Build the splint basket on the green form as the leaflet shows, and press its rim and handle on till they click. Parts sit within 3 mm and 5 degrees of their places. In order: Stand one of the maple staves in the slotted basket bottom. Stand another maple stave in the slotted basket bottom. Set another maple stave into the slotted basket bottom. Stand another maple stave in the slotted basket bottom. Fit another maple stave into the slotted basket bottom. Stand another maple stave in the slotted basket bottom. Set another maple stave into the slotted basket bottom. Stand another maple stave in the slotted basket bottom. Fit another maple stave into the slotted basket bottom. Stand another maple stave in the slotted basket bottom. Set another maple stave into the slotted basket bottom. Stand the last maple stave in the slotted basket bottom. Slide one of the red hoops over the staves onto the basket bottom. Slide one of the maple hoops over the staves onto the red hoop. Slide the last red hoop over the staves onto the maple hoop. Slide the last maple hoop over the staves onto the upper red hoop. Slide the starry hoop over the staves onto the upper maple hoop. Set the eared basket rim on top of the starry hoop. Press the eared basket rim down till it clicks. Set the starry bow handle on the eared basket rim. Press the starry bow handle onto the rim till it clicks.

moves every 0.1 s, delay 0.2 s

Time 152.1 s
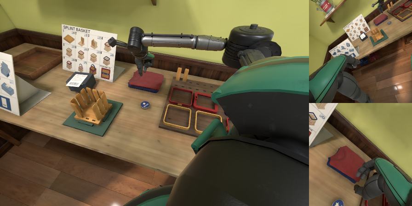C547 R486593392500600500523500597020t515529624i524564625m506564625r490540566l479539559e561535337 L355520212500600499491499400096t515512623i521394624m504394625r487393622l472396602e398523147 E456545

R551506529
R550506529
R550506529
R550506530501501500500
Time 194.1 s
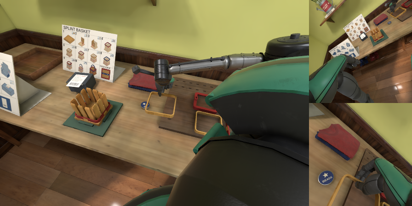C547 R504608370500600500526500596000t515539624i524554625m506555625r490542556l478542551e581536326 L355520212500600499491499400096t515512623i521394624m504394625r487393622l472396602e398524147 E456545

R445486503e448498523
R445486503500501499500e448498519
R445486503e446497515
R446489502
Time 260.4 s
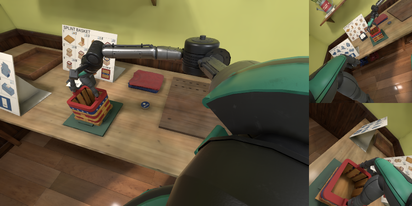C547 R423598358498600501404497529093t516496624i524601626m506606625r490540566l479539559e531544341 L355520212500600499491499400096t515512623i521394624m504394625r487393622l472396602e398524147 E456545

R555498511499511500500t500509500i500491500m500488500
R555502512499512500500t500509500i500488500m500488500
R553503513499512500500t500510500i500488500m500488500
R553503512500512499500t500509500i500489500m500488500
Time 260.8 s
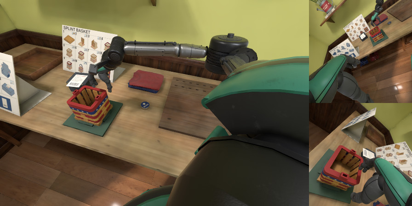C547 R443595363497600501410497543064t515510625i524588626m506589625r490540566l479539559e548542340 L355520212500600499491499400096t515512623i521394624m504394625r487393622l472396602e397524148 E456545

R554502512500512499500t500507500i500490500m500488500
R554501512499512499500t500502499i500497499m500498499
R554502512499511499500t500499500i500498500m500499500
R554502512500511499500t500500499i500499500m500499500
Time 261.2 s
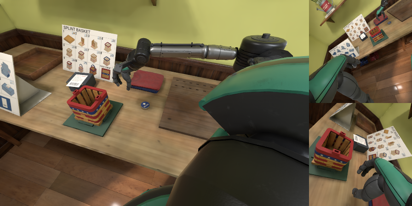C547 R466596368498600502419497559039t515521625i524574626m506574625r490540566l479539559e568539334 L355520212500600499491499400096t515512623i521394624m504394625r487393622l472396602e398524147 E456545

R554503512500512500500t500507499i499495500m500495500r500500499
R554502512499512500500t500502500i500498500m500498500r500501500
R554503512499512499500t500502500i500499500m500499500
R554502512500512499500t500498500m500499500r500500501e524491474
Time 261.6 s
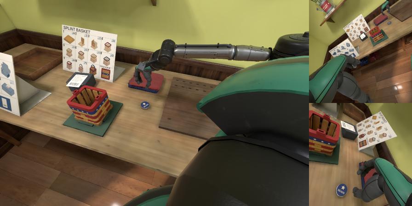C547 R488597373498600502430497572033t515523624i523571625m506572625r490540566l479539559e583534324 L355520212500600499491499400096t515512623i521394624m504394625r487393622l472396602e398524147 E456545

R554502512500512499500t500499500e522493473
R554502512500512500500e521493472
R555503512499512500500
R554502512499512499500
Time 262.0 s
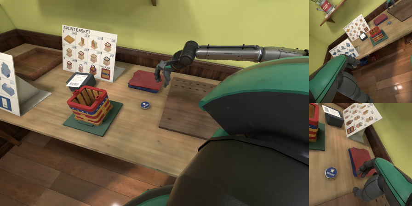C547 R511598378499600501444498583034t515523624i524571625m506571625r490540566l479539559e593530313 L355520212500600499491499400096t515512623i521394624m504394625r487393622l472396602e398524147 E456545

R554503512500512499500
R554502513500511499500
R554502513500511500500
R554502512500512500500
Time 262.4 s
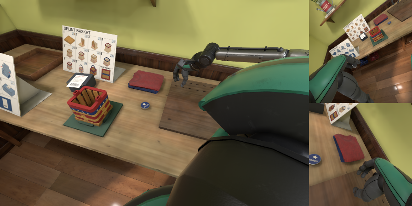C547 R534600383499600501459499591034t515522624i524571625m506571625r490540566l479539559e600527302 L355521212500600499491499400096t515512623i521394624m504394625r487393622l472396602e398524147 E456545

R554502512500512499500e505497486
R554501512500512499500e504501489
R554502512499512500500
R554501512500512500500
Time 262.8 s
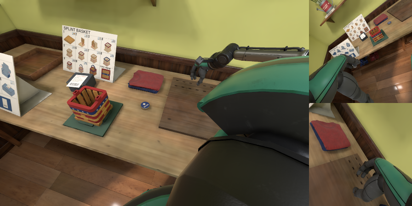C547 R557600388500600501475499597034t515522624i524571625m506571625r490540566l479539559e603523296 L355520212500600499491499400096t515512623i521394624m504394625r487393622l472396602e398524147 E456545

R554502512500512499500
R554502512500512499500
R554502512500512499500
R554502512500512499500e500508503
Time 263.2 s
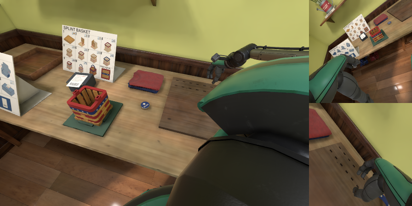C547 R579601394500600500492500600034t515522624i524571625m506571625r490540566l479539559e604523293 L355520212500600499491499400096t515512623i521394624m504394625r487393622l472396602e398524147 E456545

R554502512500512499500e499509506
R554502512500512500500
R554503512500512499500
R551504512500511499500
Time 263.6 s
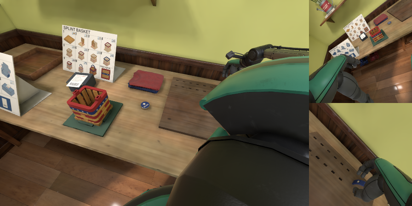C547 R602602399501600500509500600034t515522624i524571625m506571625r490540566l479539559e603526294 L355520212500600499491499400096t515512623i521394624m504394625r487393622l472396602e398524147 E456545

R546507511500510499500
R533514507500508499500
R518518504
R507513502
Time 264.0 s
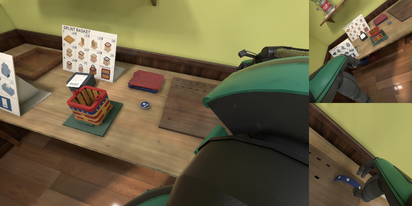C547 R622604403500600499525501597034t515522624i524571625m506571625r490540566l479539559e601530300 L355520212500600499491499400096t515512623i521394624m504394625r487393622l472396602e398524147 E456545

hold
hold
hold
R498508500501500500500
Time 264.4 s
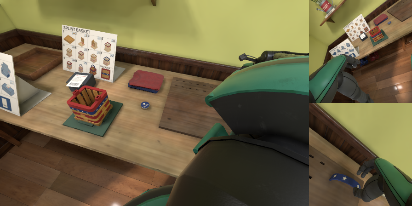C547 R625609404501600499526501596034t515522624i524571625m506571625r490540566l479539559e599532304 L355520212500600499491499400096t515512623i521394624m504394625r487393622l472396602e398524147 E456545

R497516500501500501500
R498520500
R500518500
R500512500
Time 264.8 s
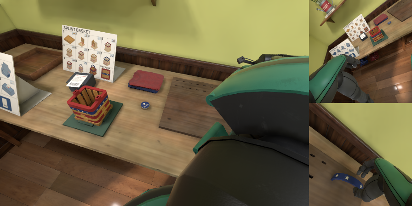C547 R625613404500600500527500596034t515522624i524571625m506571625r490540566l479539559e599533305 L355520212500600499491499400096t515512623i521394624m504394625r487393622l472396602e398524147 E456545

hold
hold
Rt500502500i500497500m500498500
Rt500504500i500495500m500495500
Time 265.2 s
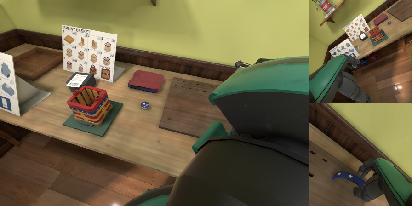C547 R625617404500600500527500596034t515522624i524571625m506571625r490540566l479539559e598535306 L355520212500600499491499400096t515512623i521394624m504394625r487393622l472396602e398524147 E456545

Ri500495500
Rt500504500i500495500m500495500
Rt500503500i500495500m500495500
Rt500503500i500495500m500495500
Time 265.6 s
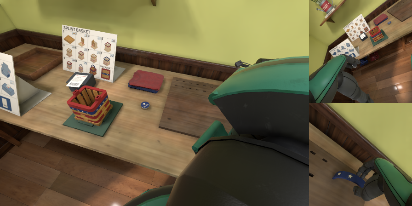C547 R625617404500600500527500596025t515526624i524566625m506567625r490540566l479539559e598535306 L355520212500600499491499400096t515512623i521394624m504394625r487393622l472396602e398524147 E456545

Rt500503500i500495500m500495500
Rt500504500i500495500m500495500
Rt500501500i500499500m500499500
Rt500506499i499497499m500498499r500500499
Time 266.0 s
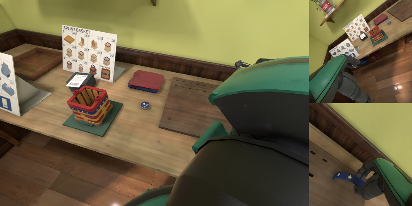C547 R625617404500600500527500596018t515528624i524561626m506561626r490540566l479539559e598535306 L355520212500600499491499400096t515512623i521394624m504394625r487393622l472396602e398524147 E456545

Rt501512497i499495498m500496498r500500497l500500497
Rt501515495i499493497m500494497
R500499500t501514496r500500497
R500492500t501515496i499492498m500492497r500500497l501501498
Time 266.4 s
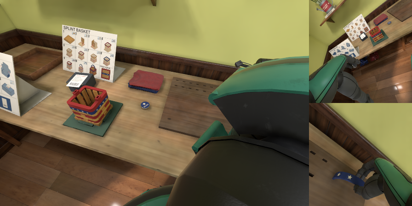C547 R625617404500600500527500596016t515529624i524560626m506560625r490540564l479540557e598535306 L355520212500600499491499400096t515512623i521394624m504394625r487393622l472396602e398524147 E456545

R499484500r500500497l501501498
R496473499r500500497l501501498
R490465498i498492497r500500497l500500498
R475466494
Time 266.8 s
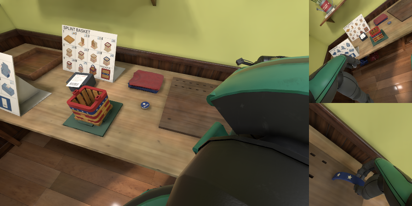C547 R624613404500600500527500596015t515530624i524560626m507560625r490540561l479540555e598533305 L355520212500600499491499400096t515512623i521394624m504394625r487393622l472396602e398524147 E456545

R458474491m499493497r500501497l500500498e508481480
R448483489e506484483
R444488488
R443491488r499501499l500501499
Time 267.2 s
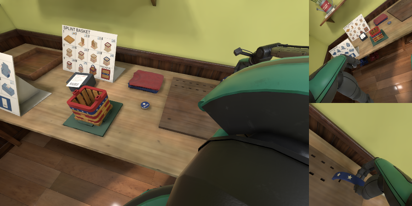C547 R612601401501600500527500596015t515530624i523560625m507560625r490541558l479541552e602526298 L355520212500600499491499400096t515512623i521394624m504394625r487393622l472396602e398524147 E456545

R443492488
R444493487
R444492487t502515496r500502499
R444492488e499503504
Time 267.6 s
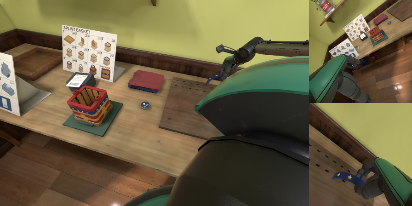C547 R588597396501600500527500596015t515530624i523560625m506560625r490542556l478542551e603521294 L355520212500600499491499400096t515512623i521394624m504394625r487393622l472396602e398524147 E456545

R443492488e498506508
R443492488
R444491488
R444492487
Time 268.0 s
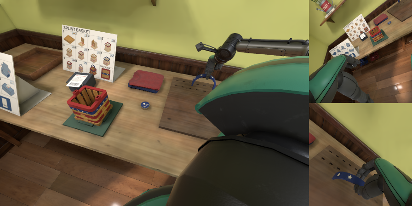C547 R565593390501600500527500596015t515530624i523560625m506560625r490543556l478542551e602521296 L355520212500600499491499400096t515512623i521394624m504394625r487393622l472396602e398524147 E456545

R444492487
R444492488
R444491488500500500500
R444491488
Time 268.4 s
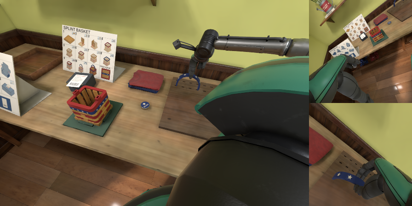C547 R541590385501600500527500596015t515530624i523560625m506560625r490543556l478542551e599523304 L355520212500600499491499400096t515512623i521394624m504394625r487393622l472396602e398524147 E456545

R444492487
R444492487
R444491487
R444491488
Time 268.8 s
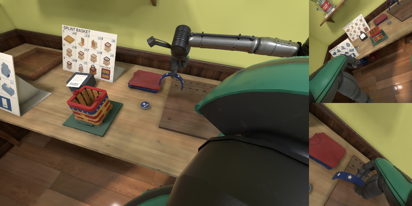C547 R518586380501600500527500596015t515530624i523560625m506560625r490543556l478542551e590529317 L355520212500600499491499400096t515512623i521394624m504394625r487393622l472396602e398524147 E456545

R444492488
R444492488500501500500e451512529
R444492487e449511525
R443490487e446509521
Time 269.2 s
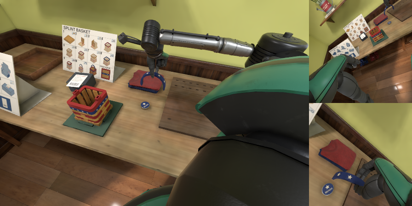C547 R495583374501600500527500596015t515530624i523560625m506560625r490543556l478542551e574537330 L355520212500600499491499400096t515512623i521394624m504394625r487393622l472396602e398524147 E456545

R444492487e446509516
R444492488e444505512
R444493487e444504507
R444496487e443502503
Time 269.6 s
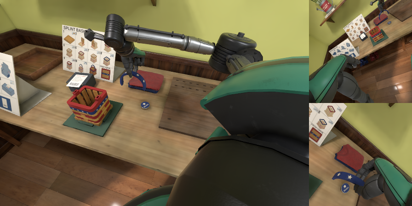C547 R471579369501600500528500596015t515530624i523560625m506560625r490543556l478542551e552541339 L355520212500600499491499400096t515512623i521394624m504394625r487393622l472396602e398524147 E456545

R444497487e443500498
R444501487e446493495
R444501487e447488491
R445502487
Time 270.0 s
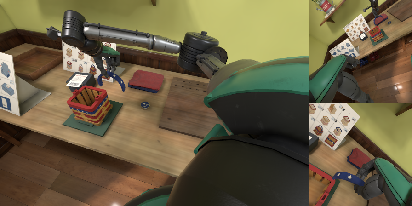C547 R448577364502600499528500596015t515530624i523560625m506560625r490543556l478542551e528542341 L355520212500600499491499400096t515512623i521394624m504394625r487393622l472396602e398524147 E456545

R448502488
R462507491
R477510495
R491508498i499493498
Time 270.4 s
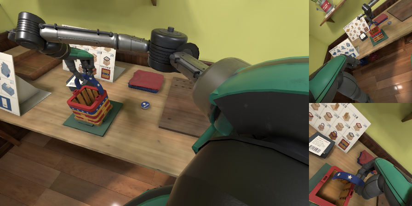C547 R425579358502600499528500596015t515530624i523560625m506560625r490543556l478542551e505538335 L355520212500600499491499400096t515512623i521394624m504394625r487393622l472396602e398524147 E456545

hold
hold
hold
R500497501500499501500
